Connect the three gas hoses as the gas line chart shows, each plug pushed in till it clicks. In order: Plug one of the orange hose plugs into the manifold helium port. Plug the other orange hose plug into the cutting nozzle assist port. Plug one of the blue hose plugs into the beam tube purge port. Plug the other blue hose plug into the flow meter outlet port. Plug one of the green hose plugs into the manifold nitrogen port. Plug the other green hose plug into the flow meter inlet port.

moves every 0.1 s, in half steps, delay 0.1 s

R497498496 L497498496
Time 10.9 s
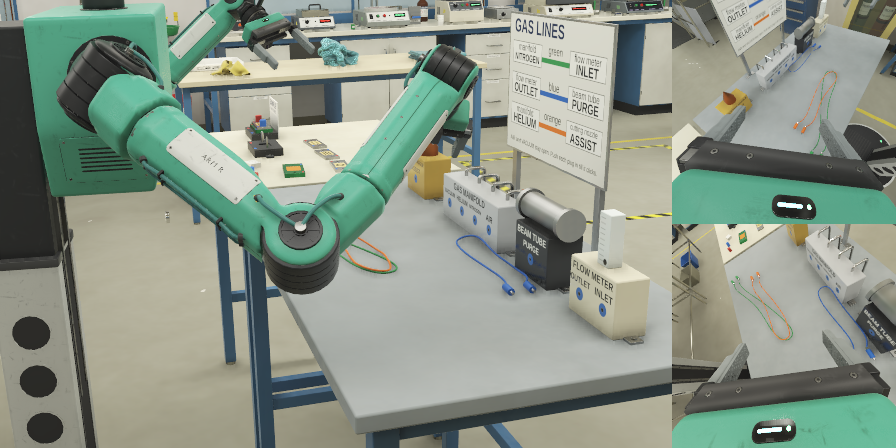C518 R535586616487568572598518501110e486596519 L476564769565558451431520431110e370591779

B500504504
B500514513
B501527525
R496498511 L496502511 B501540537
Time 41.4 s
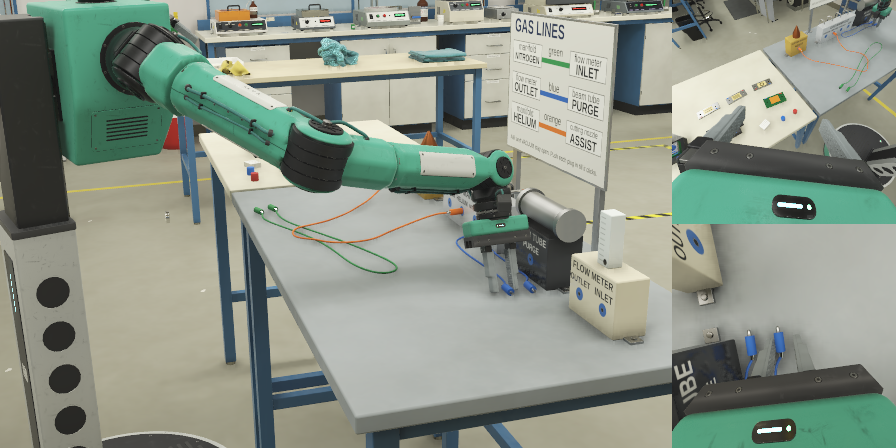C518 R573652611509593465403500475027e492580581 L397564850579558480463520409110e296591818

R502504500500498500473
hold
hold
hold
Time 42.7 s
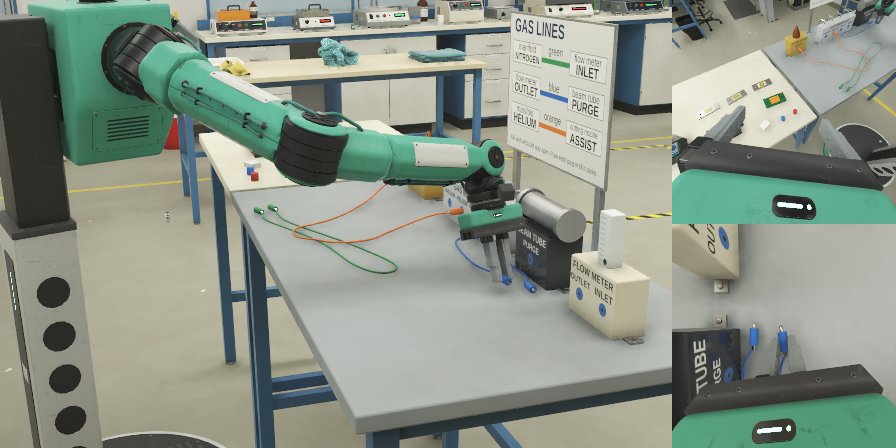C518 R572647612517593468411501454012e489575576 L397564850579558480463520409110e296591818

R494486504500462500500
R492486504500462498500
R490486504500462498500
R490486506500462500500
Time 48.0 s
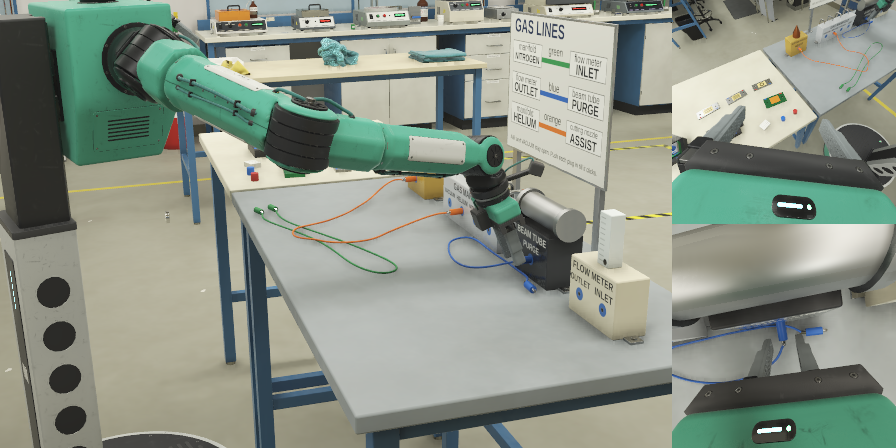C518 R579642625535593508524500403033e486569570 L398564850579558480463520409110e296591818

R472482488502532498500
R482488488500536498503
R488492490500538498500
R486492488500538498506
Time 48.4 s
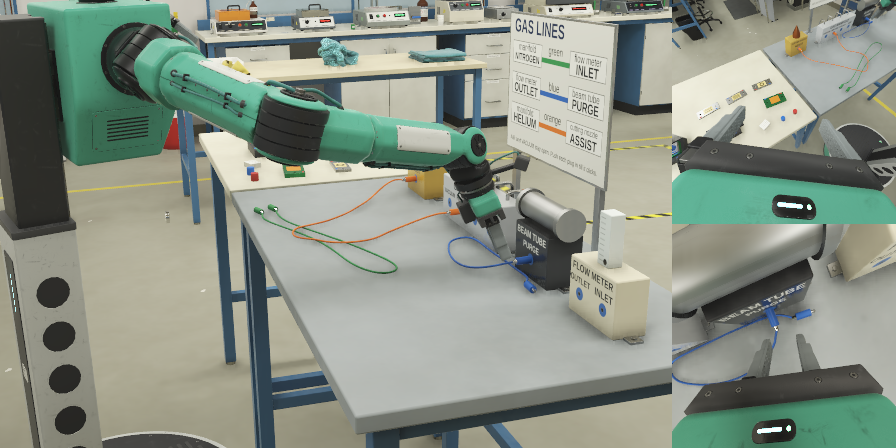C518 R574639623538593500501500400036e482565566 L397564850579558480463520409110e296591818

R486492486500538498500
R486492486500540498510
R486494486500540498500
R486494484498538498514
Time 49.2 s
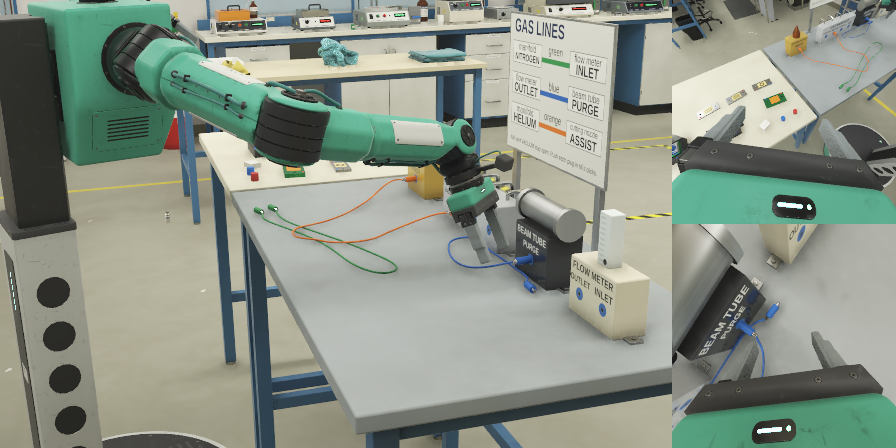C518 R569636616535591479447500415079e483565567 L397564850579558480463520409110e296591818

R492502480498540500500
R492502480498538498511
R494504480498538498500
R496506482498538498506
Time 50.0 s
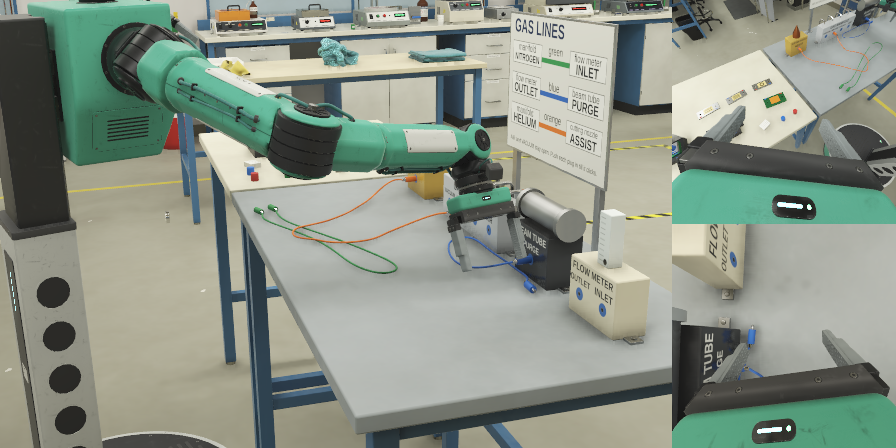C518 R568639610519590461410500457109e487572573 L397564850579558480463520409110e296591818

R506508500498528498500
R508506502498518500500
R504502500500510500500
R500500500
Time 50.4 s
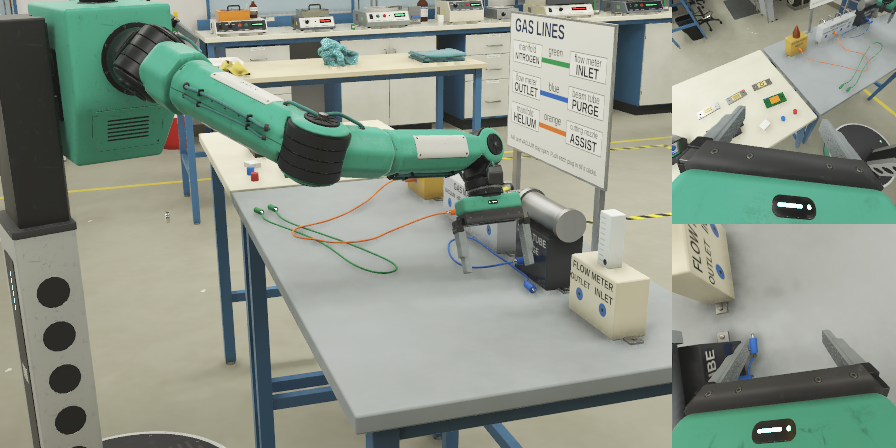C518 R570641610511589456403499474109e490576578 L397564850579558480463520409110e296591818

hold
hold
hold
hold
R506506500498498500500
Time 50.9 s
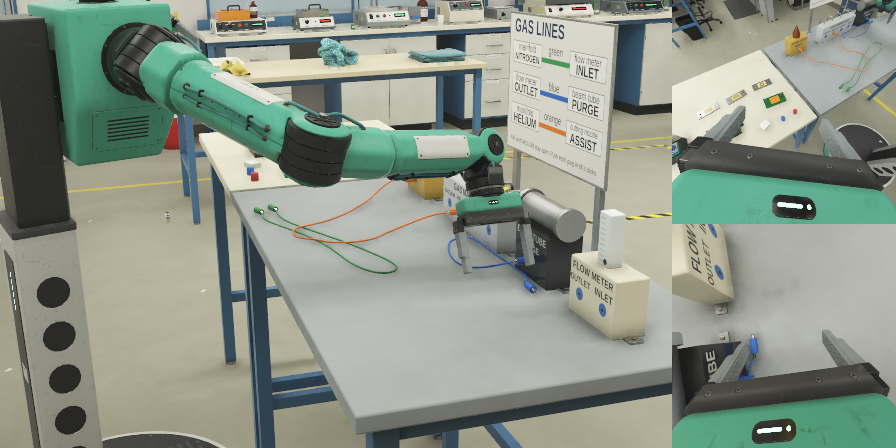C518 R570641610511589457403500475109e491576578 L397564850579558480463520409110e296591818

R514512502
R516520504
R512522504500500498500
R506522500e506508512
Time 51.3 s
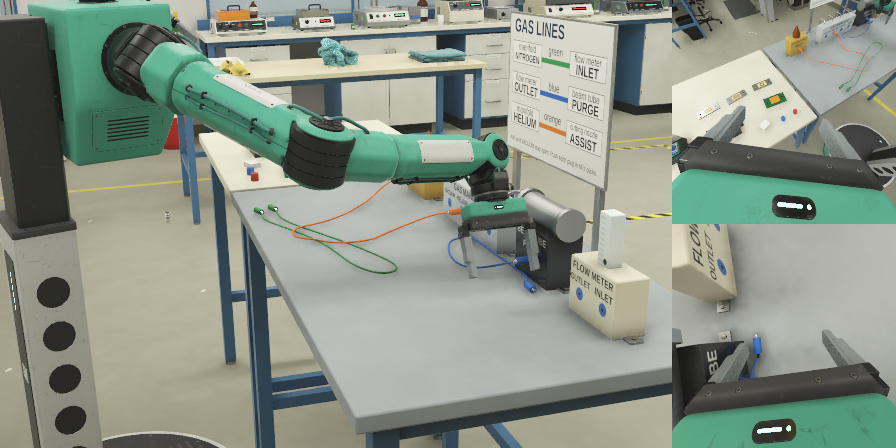C518 R572644610511589456403499474109e492578581 L397564850579558480463520409110e296591818

R502522500e506504510
R500522500
R500520500
R498516498
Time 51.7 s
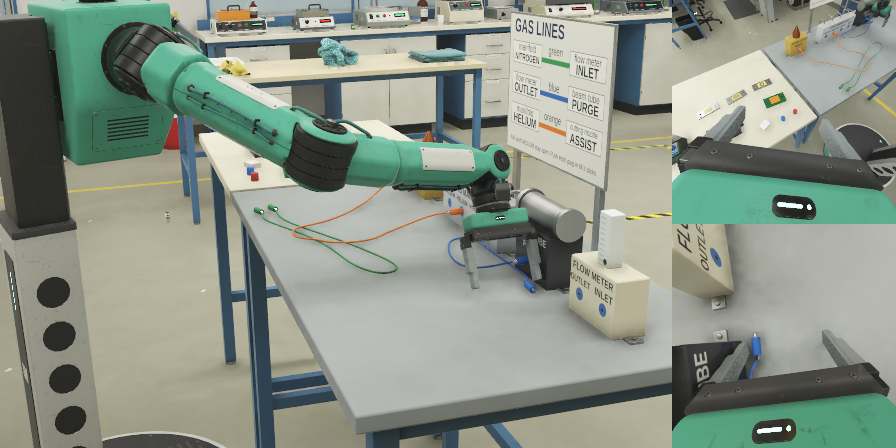C518 R574649611512589456403500474109e493579583 L397564850579558480463520409110e296591818

R498514498
R498510498
hold
hold
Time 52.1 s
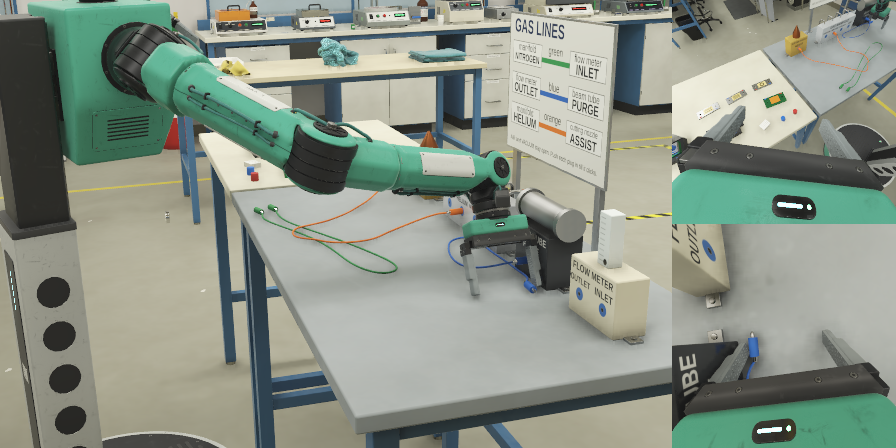C518 R574652611512589456403500474109e493581583 L397564850579558480463520409110e296591818

hold
R498502500500500500477
hold
R500500500
R500500498
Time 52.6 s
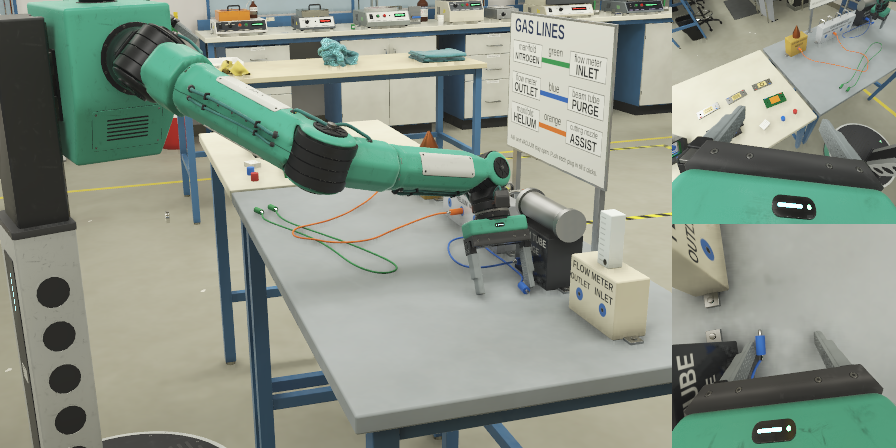C518 R573652611511589455403499474086e493581584 L397564850579558480463520409110e296591818

R498500498502500498476
hold
R498500498500500498474
R496500496
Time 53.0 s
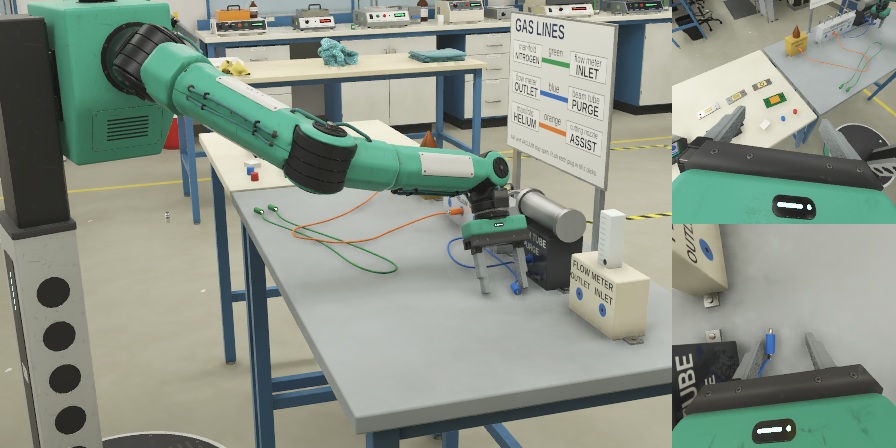C518 R573652611512589456403500474062e492581583 L397564850579558480463520409110e296591818

R496500496500500498490
R494500496
hold
hold
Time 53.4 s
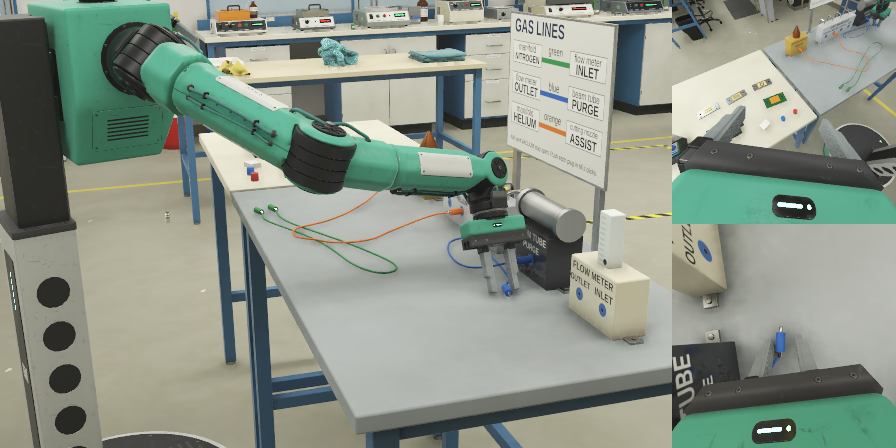C518 R572652610512589456403500474031e492580582 L397564850579558480463520409110e296591818

hold
hold
hold
hold
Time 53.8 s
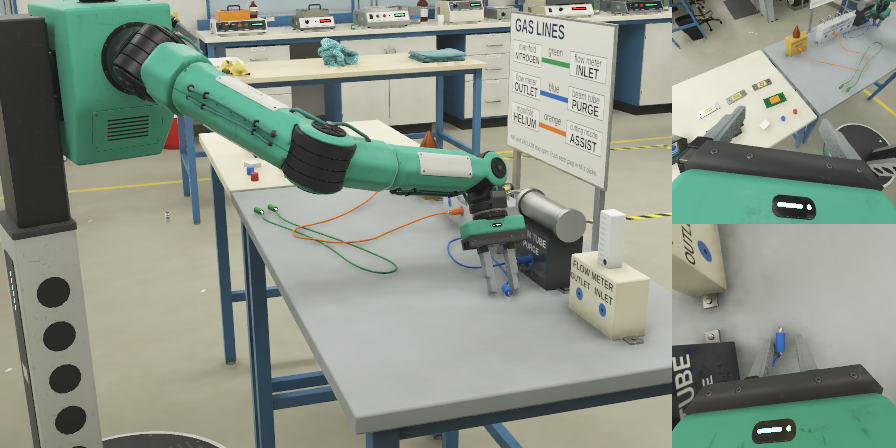C518 R572652610512589456403500474031e492580582 L397564850579558480463520409110e296591818

R498500498500500502469
hold
hold
hold
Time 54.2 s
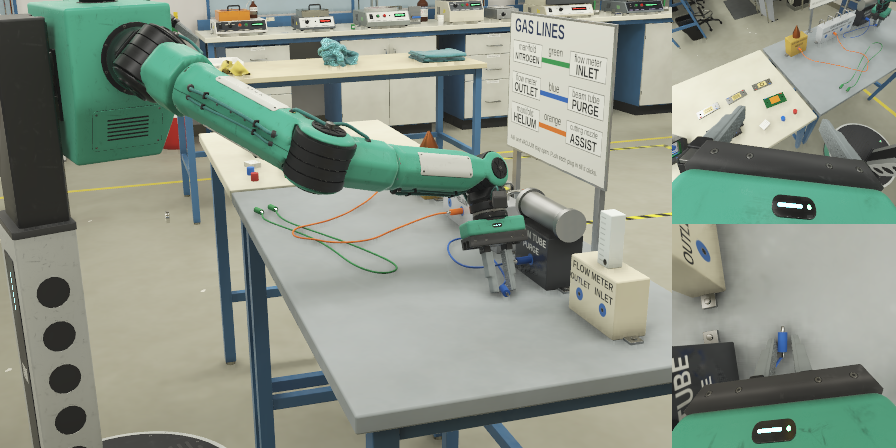C518 R572652610511589456403499474022e492580582 L397564850579558480463520409110e296591818

hold
hold
R496486492500496498500
R494474484500492498500
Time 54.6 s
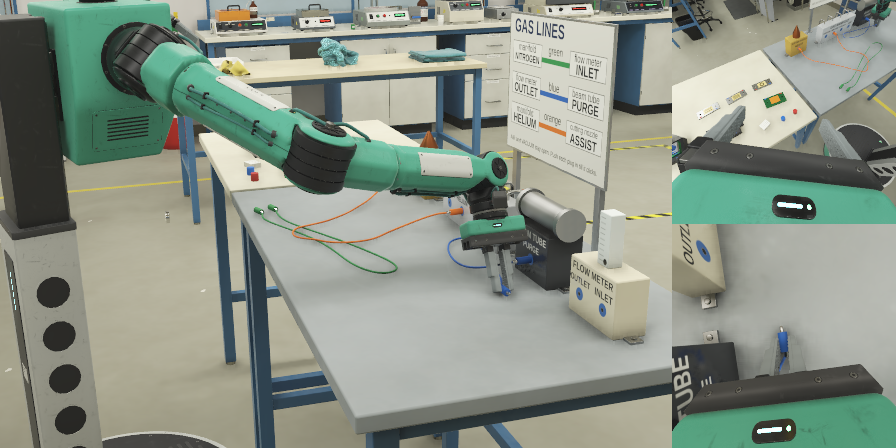C518 R572652610511589456403499474013e492580582 L397564850579558480463520409110e296591818

R492468480500482500500
R494472478500472500500
R496478476500466500500
R498482474500464500500
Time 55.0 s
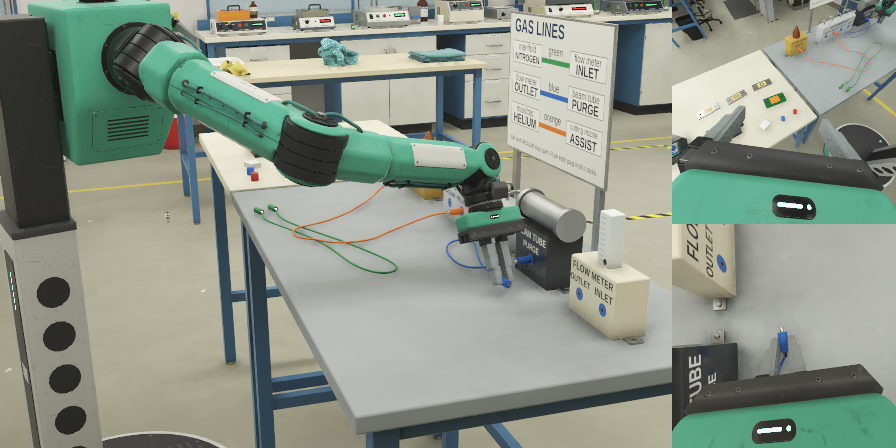C518 R571647607517589457407500462013e489575576 L397564850579558480463520409110e296591818

R498484472500462500500
R498484470500462500500
R498486470502462500500
R500488470502462498500
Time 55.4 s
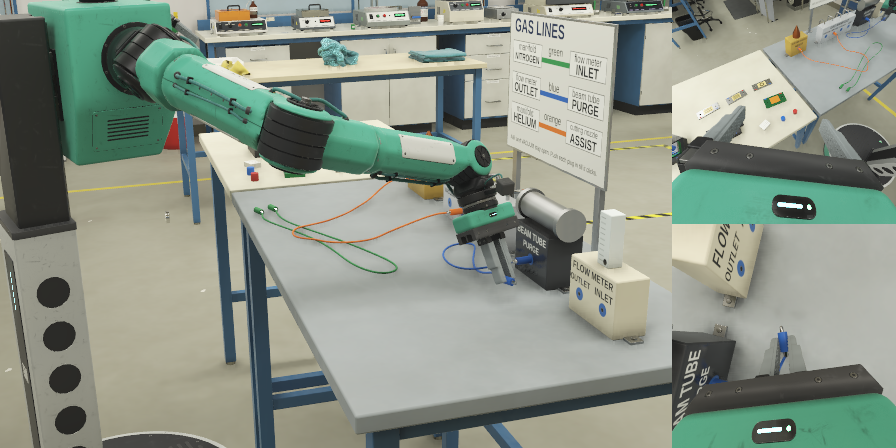C518 R571643600529589464423499436012e484568568 L397564850579558480463520409110e296591818

R500488470500462498500
R500490470500462500500
R500490470500464500500
R500492468500464498500
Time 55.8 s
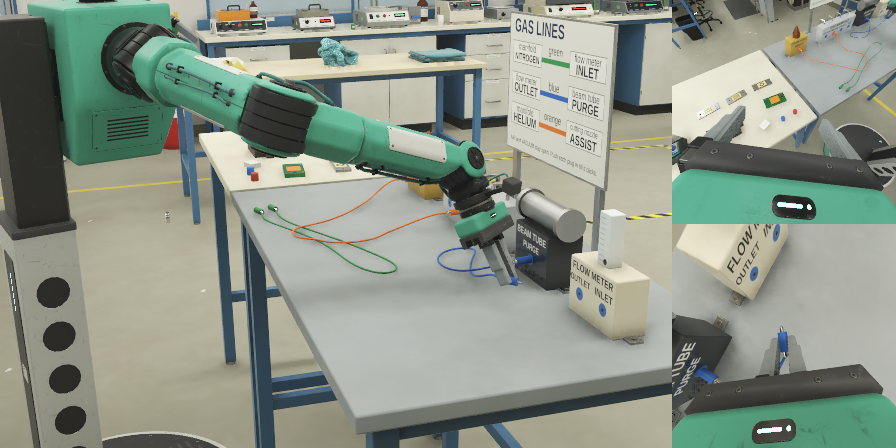C518 R572641594538589474443500418012e478561562 L397564850579558480463520409110e296591818

R500492468500462498500
R500494470500462500500
R500494470500462500500
R500496470500462500500
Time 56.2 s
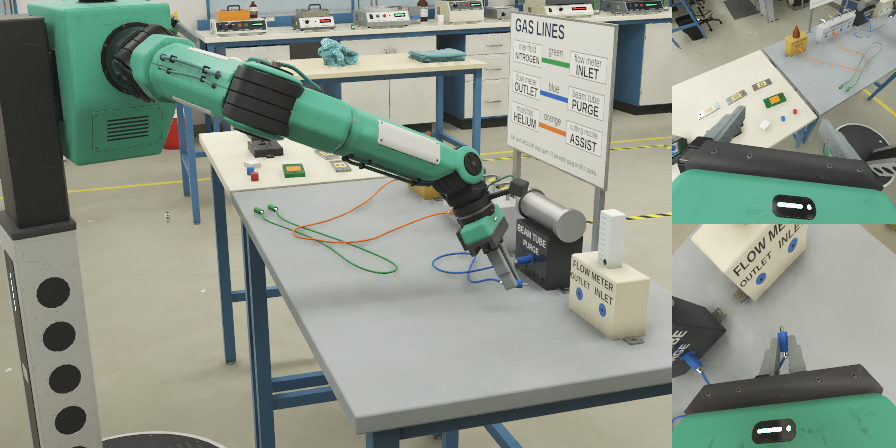C518 R572640588544589485468500405012e473553558 L397564850579558480463520409110e296591818

R502496470500464500500
R504496470500464500500
R506498470500462500500
R508502472500462498500
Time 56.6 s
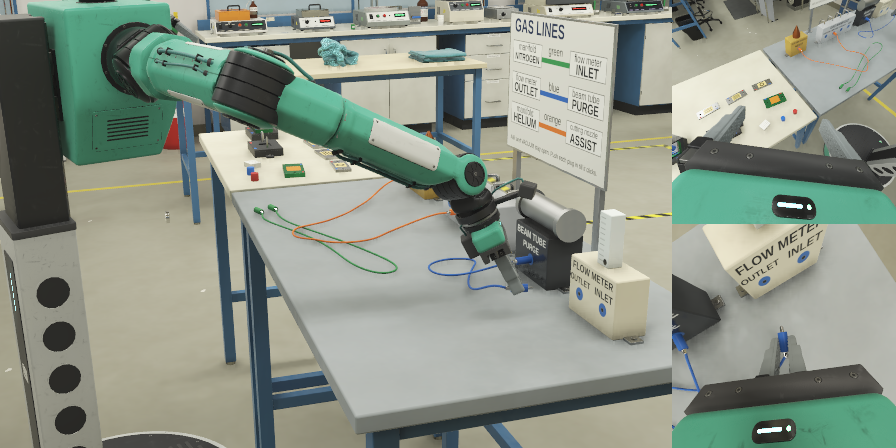C518 R573640583546589496491500400012e470548556 L397564850579558480463520409110e296591818

R512506478500464498500
R516508486500466498500
R518512496500472500500
R516512502498480500500
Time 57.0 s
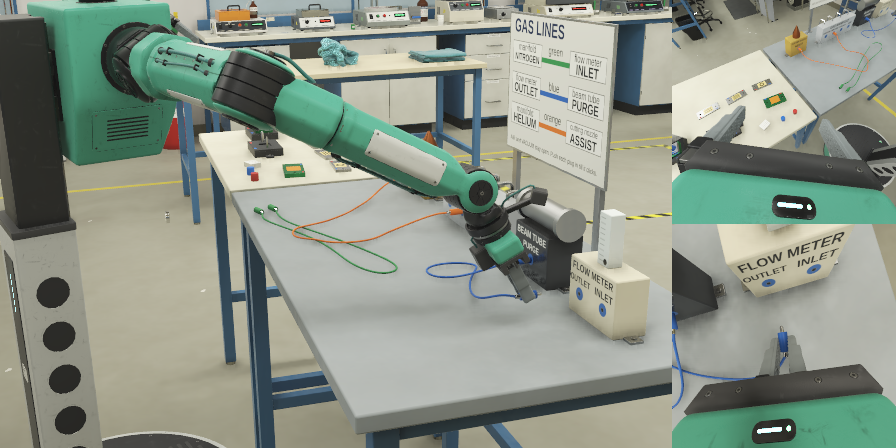C518 R576642578545589508517501401012e470549556 L397564850579558480463520409110e296591818

R510506504
hold
hold
hold
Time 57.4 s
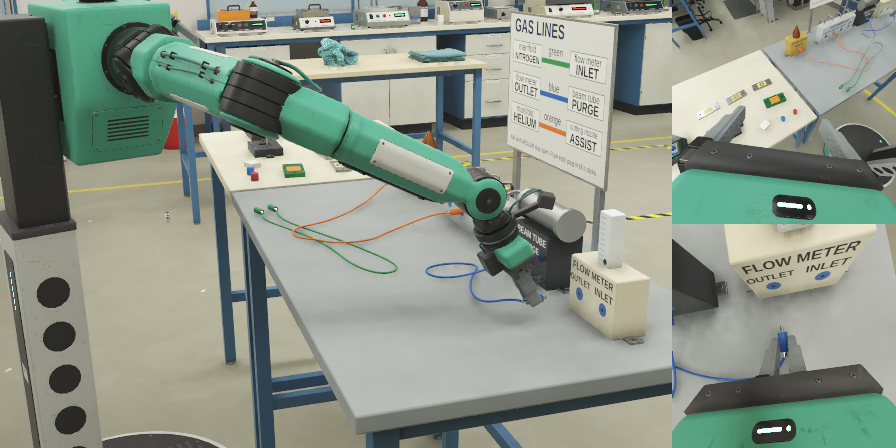C518 R578643579544589512526500403012e472552557 L398564850579558480463520409110e296591818

hold
hold
R518502506
R538504512
R548504516
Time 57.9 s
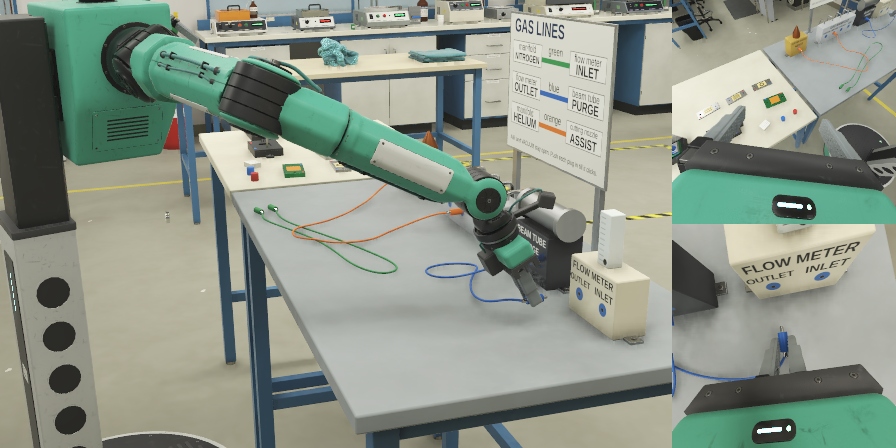C518 R579644579545589512525500403012e473553558 L397564849579558480463520409110e296591818

R546500514500500500500
R536498510
R528496508
R522496504
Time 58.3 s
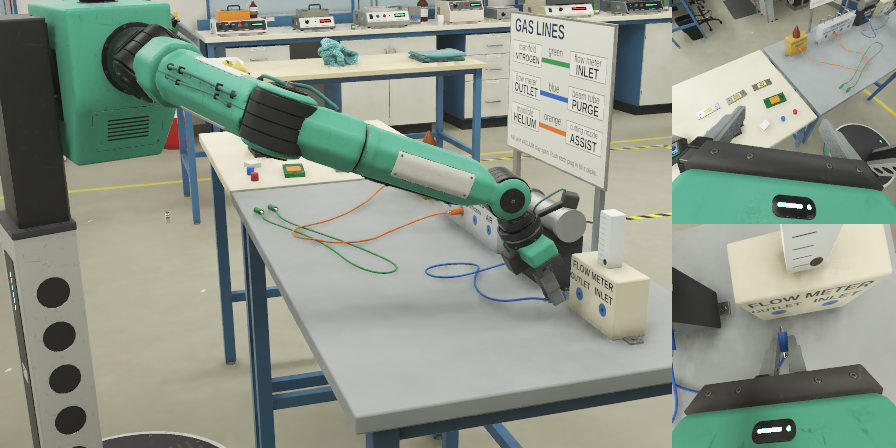C518 R589645582544589512526500403012e479562563 L398564850579559480463520409110e296591818

R520498504
R518498504
R518498508
R524498506
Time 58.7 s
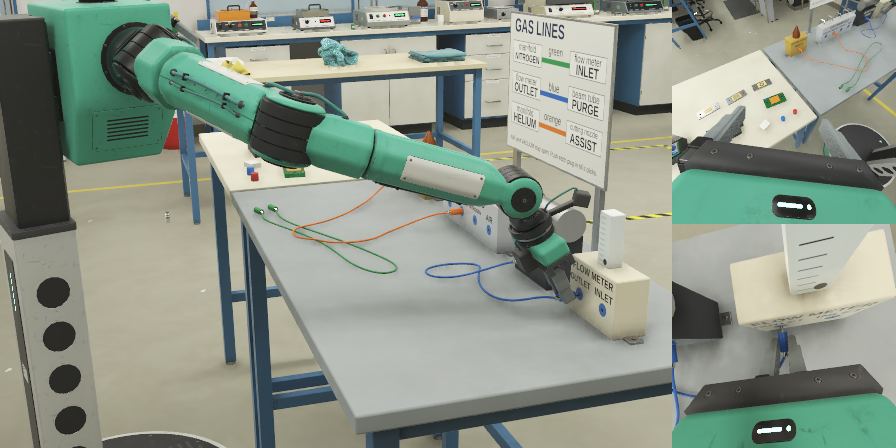C518 R593644583544589512526500403013e482566566 L397564850579558480463520409110e296591818

R526498506
hold
hold
R504498500
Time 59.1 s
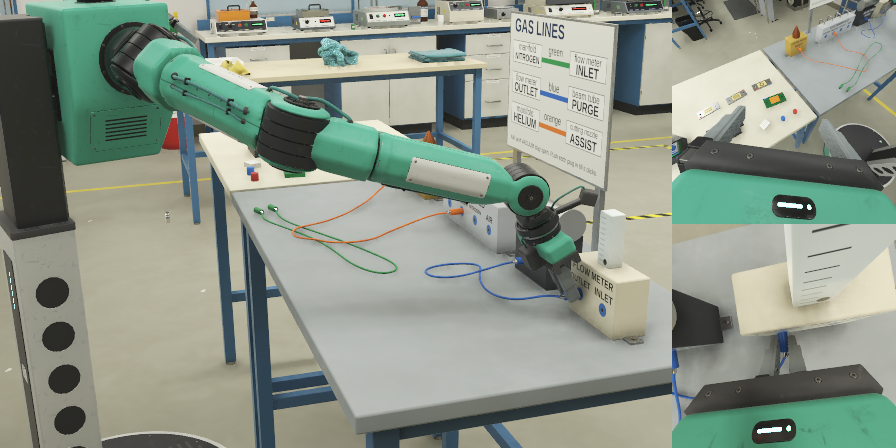C518 R595644584542590511526500403012e484568569 L397564850579558480463520409110e296591819

R494498496
hold
R494498498
hold
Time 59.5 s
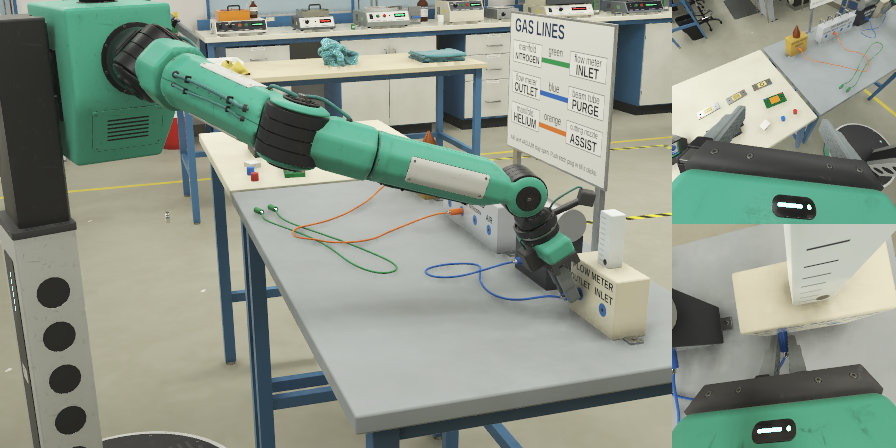C518 R595644584544589512526500403012e483567567 L398564850579559480463520409110e296591818

R496498500
R496498500500500500521
hold
hold
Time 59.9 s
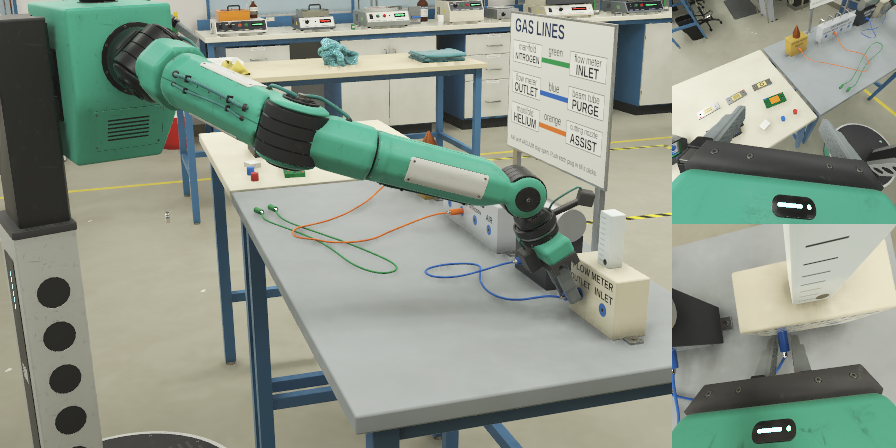C518 R595645584544589512526500403031e483567567 L398564850579558480463520409110e296591818

hold
R496496500
R482484498
R466470500500498500500
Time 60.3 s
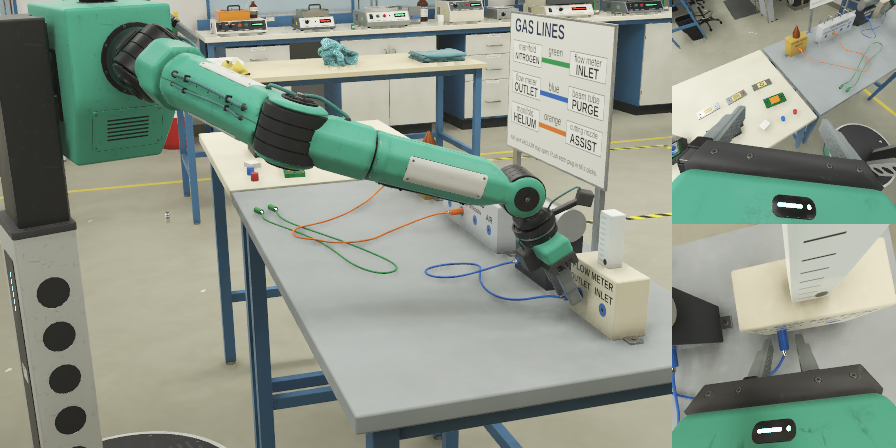C518 R594644583544589512526500403033e482566567 L398564850579558480463520409110e296591818

R448456520500494500500
R438452547500486502500
R435460573500478502500
R439472591500474502500
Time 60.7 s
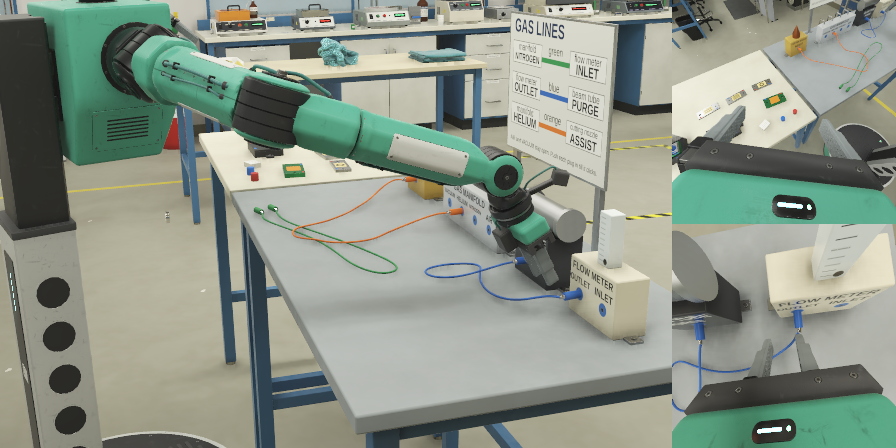C518 R584636590543589514532500405033e476557560 L397564849579558480463520409110e296591818

R441482599500470502500
R443484601500470502500
R443488601500470502500
R443488601500470502500
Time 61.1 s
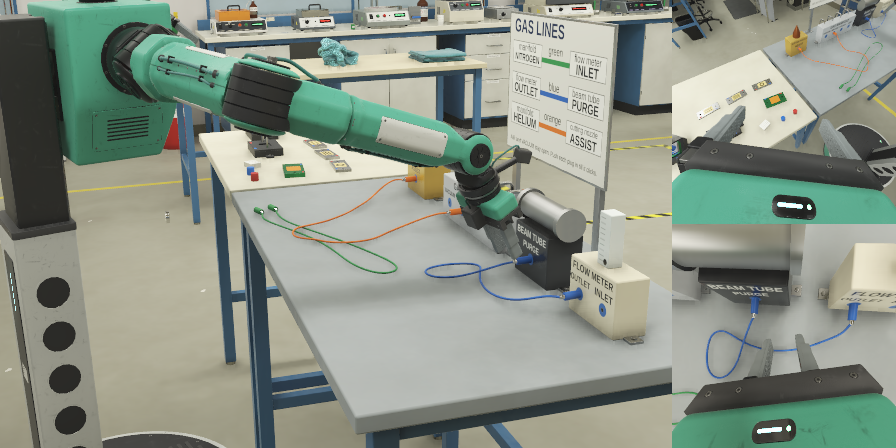C518 R572632610538590522551500414033e473552557 L398564850579558480463520409110e296591818

R443490601500470502500
R441492599500470502500
R441496597500470502500
R439496597500470502500
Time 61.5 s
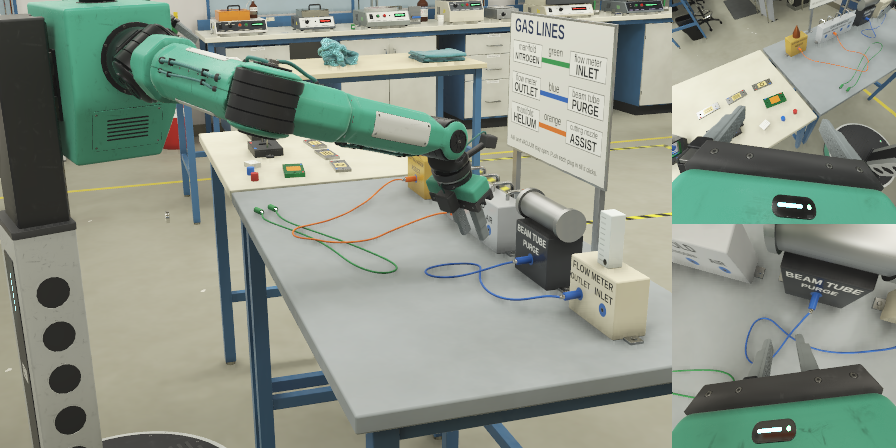C518 R562631628533590528566500425033e474553558 L397564850579558480463520409110e296591818

R439494597500470502500
R437494597498470502500e524526520
R437496595498470502500
R437498593500470500500
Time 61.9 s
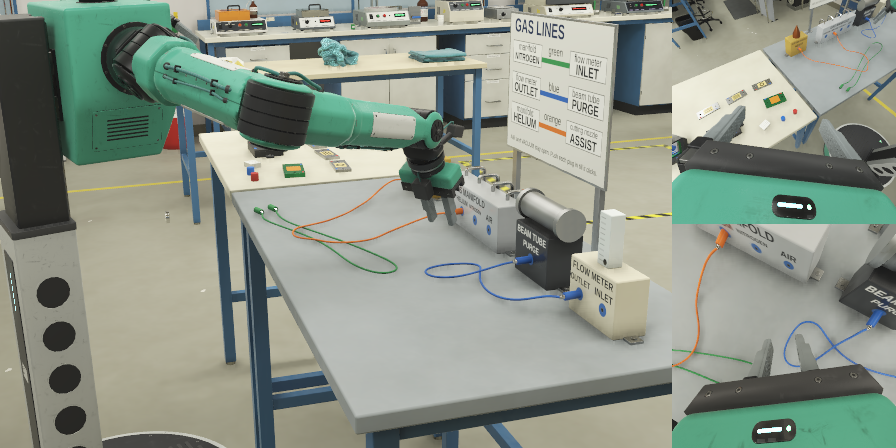C518 R548630652524591534582500443033e477558561 L397564850579558480463520409110e296591818

R433500593500470500500
R431498591500470502500
R431498591498470502500
R431500589498470500500
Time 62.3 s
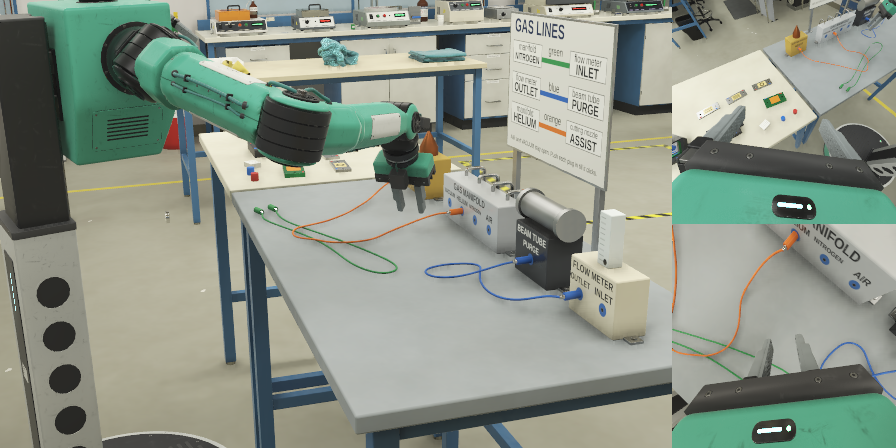C518 R534630671515591538592500462033e483565567 L397564850579558480463520409110e296591818

R429502589498470500500e536544550
R429502587500472502500e537538556
R427500587500470502500
R425500585498470500500
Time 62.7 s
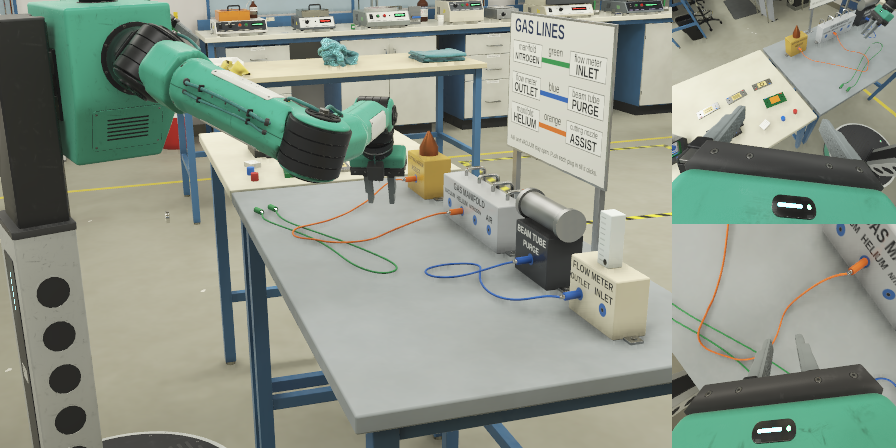C518 R520630690506592539598501483033e490574577 L397564850579558480463520409110e296591818

R423502583498470500500
R423502581500472500500
R423504579500472500500
R421504579498470500500
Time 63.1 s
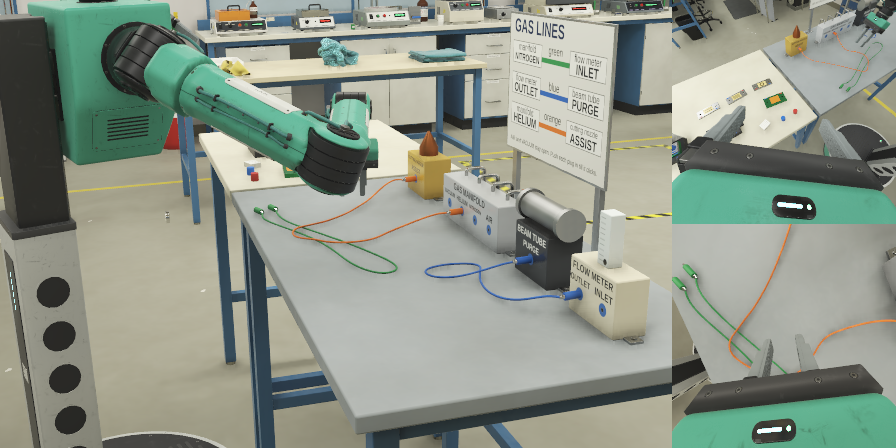C518 R506631706499592539600500501033e497583592 L397564850579558480463520409110e296591818

R419504579498470500500
R419506577498470500500
R419508575500470500500
R417508573500470500500
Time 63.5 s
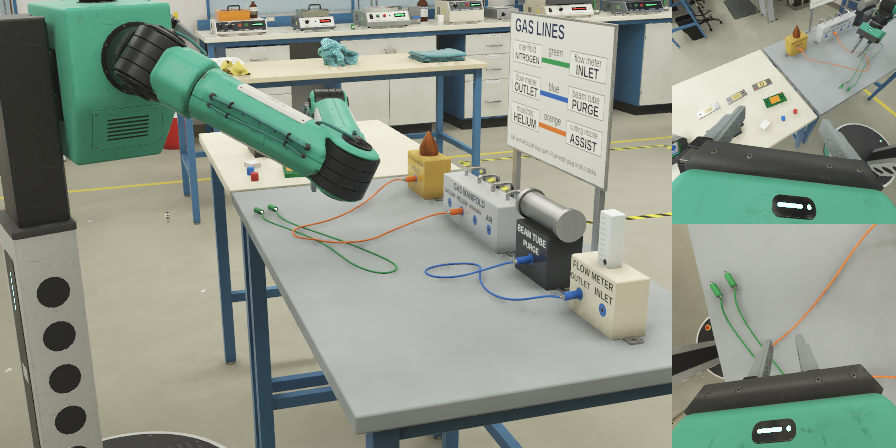C518 R488632725490593536597500526033e502592611 L397564850579558480463520409110e296591818

R415512569498472500500
R415514567498472500500
R417520563500472498500
R425524557500474498500e493518584
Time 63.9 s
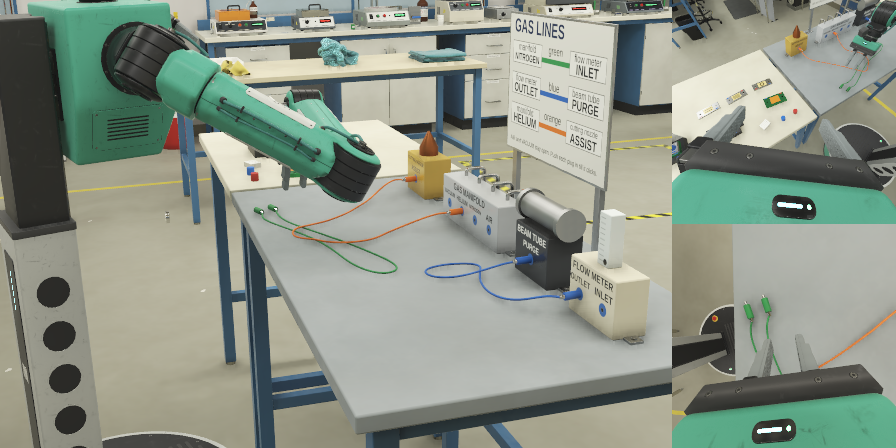C518 R470635740483593532589501545033e503598632 L397564850579558480463520409110e296591818

R442530543500482500500
R466532526500490500500
R484522510
hold
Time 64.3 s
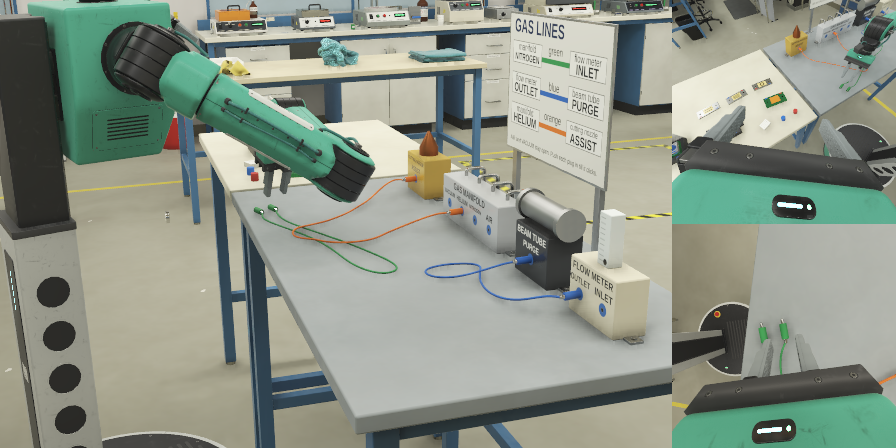C518 R460642749480594529583500555033e501602645 L397564850579558480463520409110e296591818

hold
hold
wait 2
R500498496
R500498494
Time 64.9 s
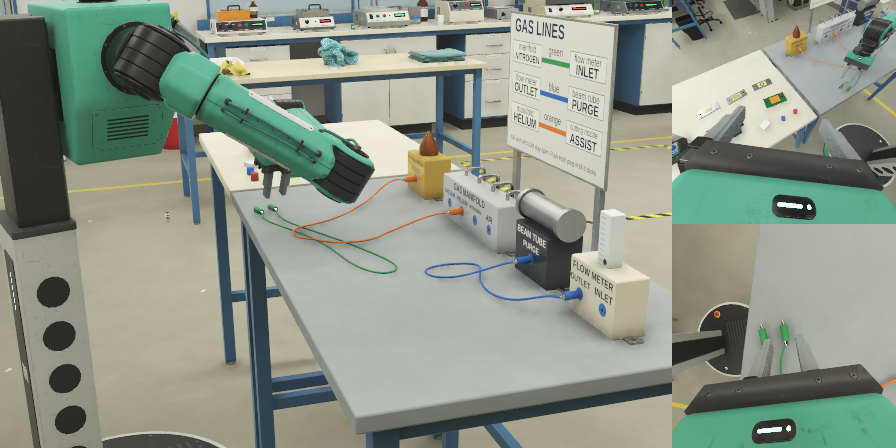C518 R460642749480593529583500555033e501603646 L397564850579558480463520409110e296591818

hold
hold
hold
R496518504500498500500
R494536510
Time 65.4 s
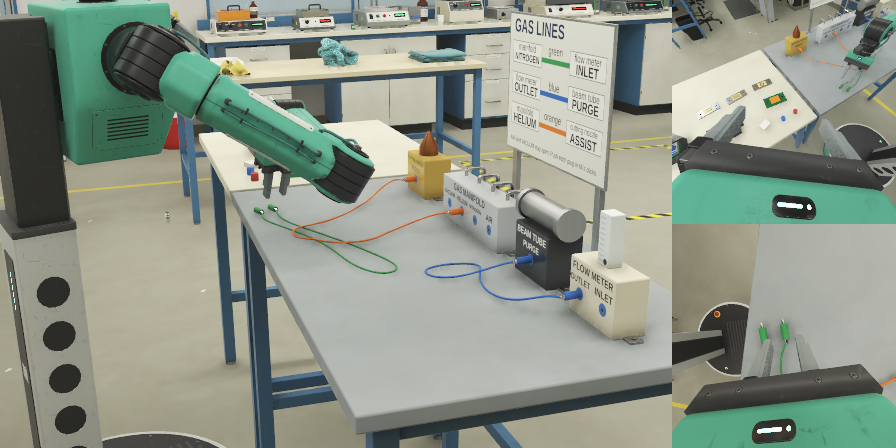C518 R460642749480593529583500555033e501603645 L397564850579558480463520409110e296591818

R494542510502498500500
R494536506
R496530502
R498520500
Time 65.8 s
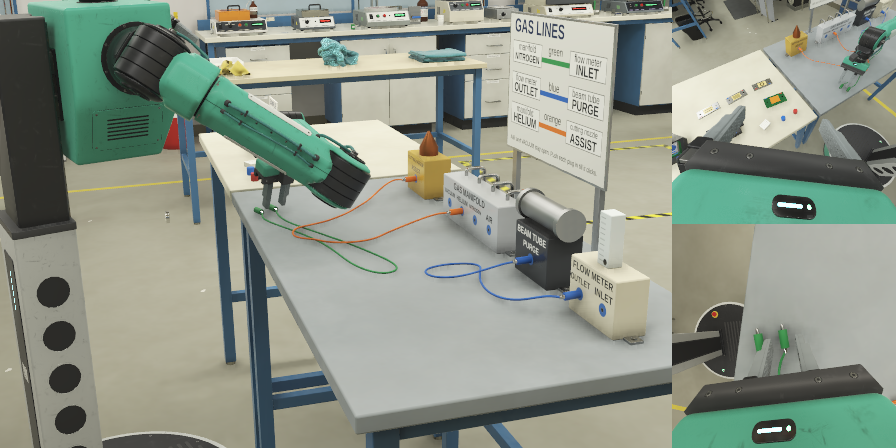C518 R459649751479593530582500557033e499606646 L397564850579558480463520409110e296591818

R498510498
hold
R498508498500500500492
hold
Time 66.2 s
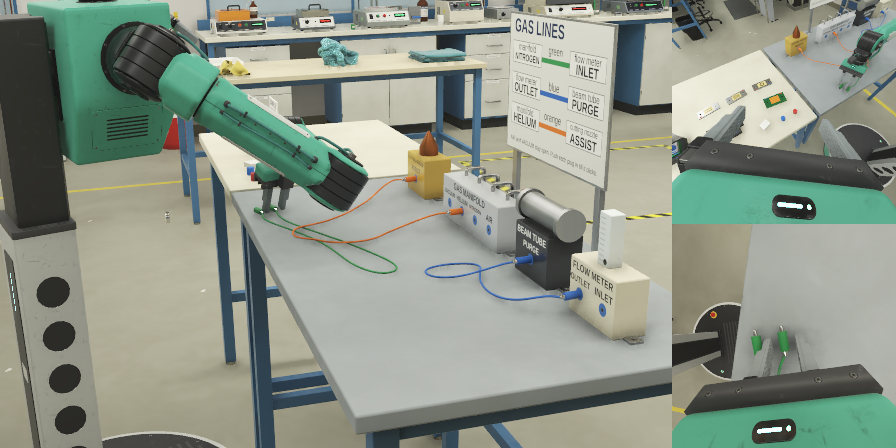C518 R458652751480593530583500557033e498607646 L397564850579558480463520409110e296591818

hold
hold
R500508500500500498474
hold
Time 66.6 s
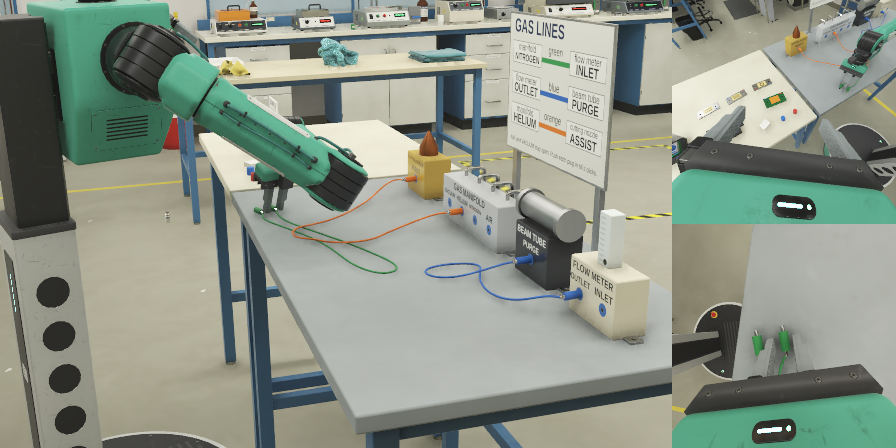C518 R458652751479593530582500557026e498607646 L397564850579558480463520409110e296591818

R502508500500500500500
hold
hold
hold
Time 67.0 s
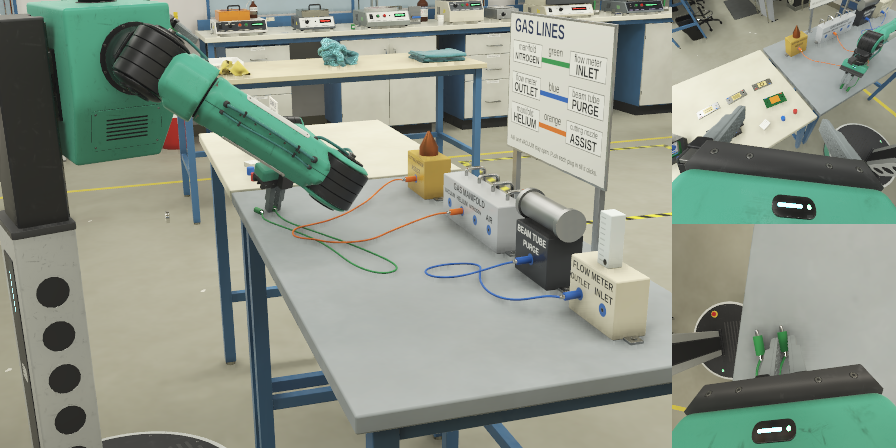C518 R458652751479593529582500557012e498607646 L397564850579558480463520409110e296591818

R504486498500502500500
R508464496500506500500
R518444484500518500500
R532440468500530500500
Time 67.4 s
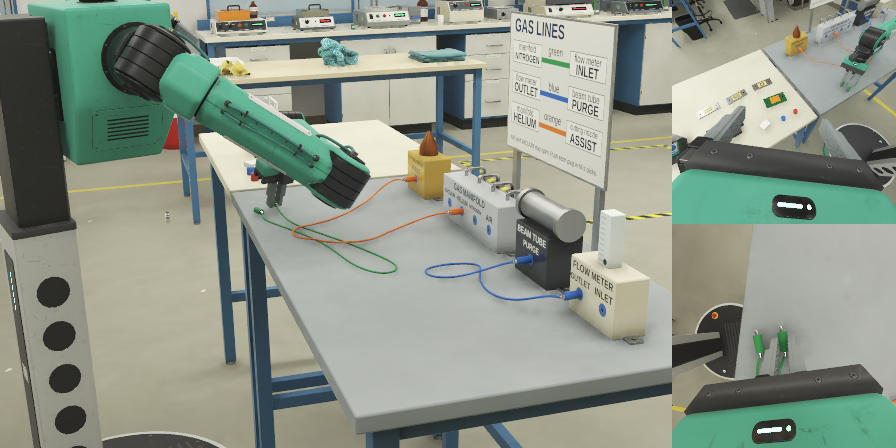C518 R459649751480593530583500555012e499606646 L397564850579558480463520409110e296591818

R546448454502536500500
R554462449502538500500
R558474447500540500500
R562480447500540500500
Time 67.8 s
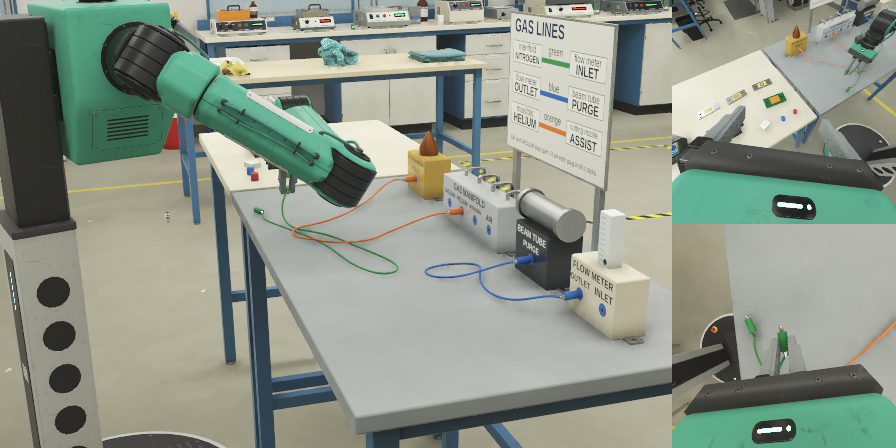C518 R469638742489593535595500530012e502602636 L397564850579558480463520409110e296591818

R563484447500540500500
R563488445500538500500
R563490445500538500500
R563494445500540500500
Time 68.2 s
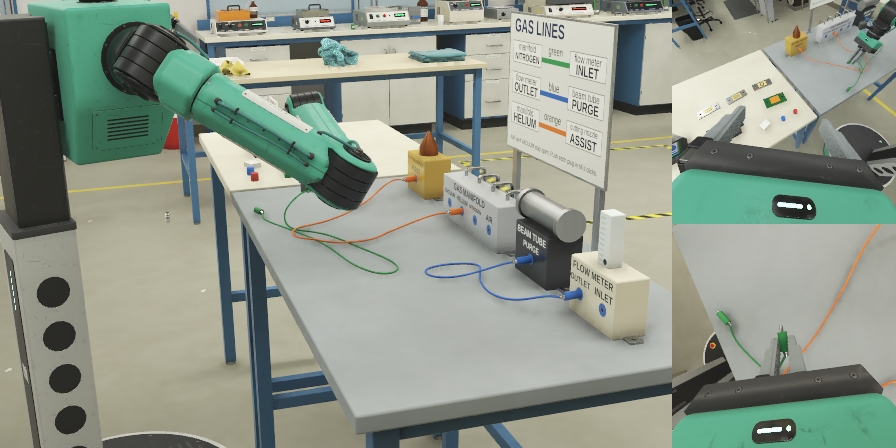C518 R483635731499593536600500502012e502599622 L397564850579558480463520409110e296591818

R563494445500540500500
R565496443500540500500
R565496443500540500500
R567498443500540500500
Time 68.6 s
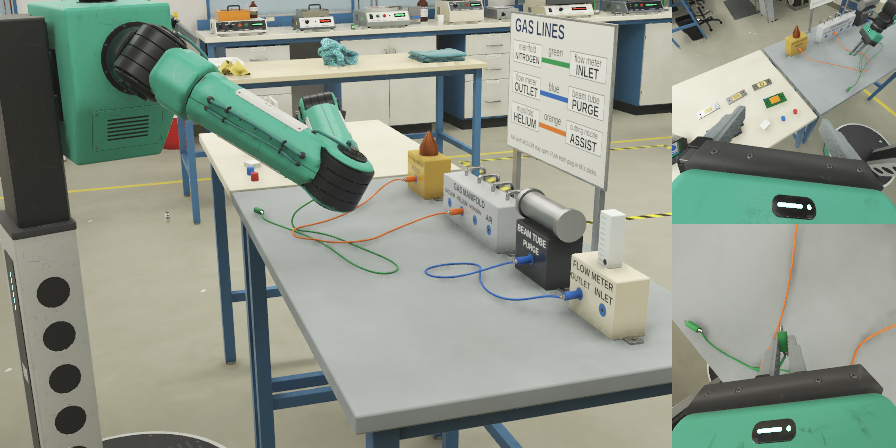C518 R496634719509593535596501473012e500596610 L397564850579558480463520409110e296591818

R565500443500540500500
R565500445500540498500
R567500445500540498500
R565502445500540500500
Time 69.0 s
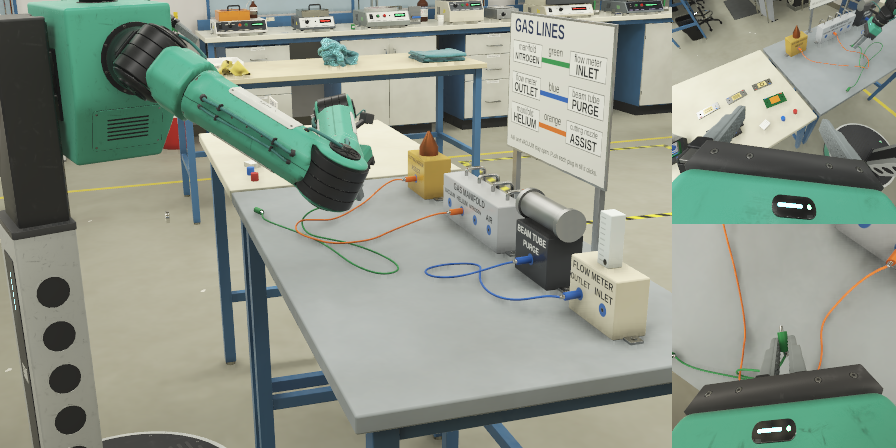C518 R510634708520593531584500446012e497593599 L397564850579558480463520409110e296591818

R567502443500540500500
R567504445500540500500e494482474
R569506445500540500500e496480478
R566508449500540500500e496488484
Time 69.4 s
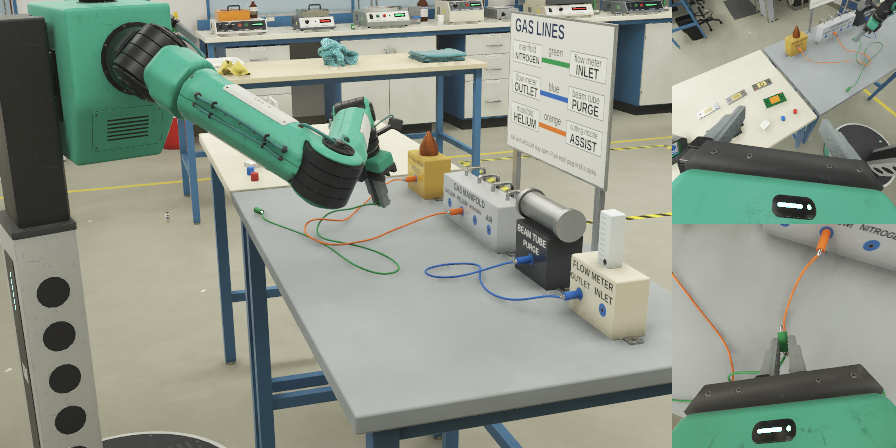C518 R524635697527593524565501424012e495589592 L397564850579558480463520409110e296591818

R568510451500540500500
R568514455500540500500
R568518461500538500500
R566524469500536498500
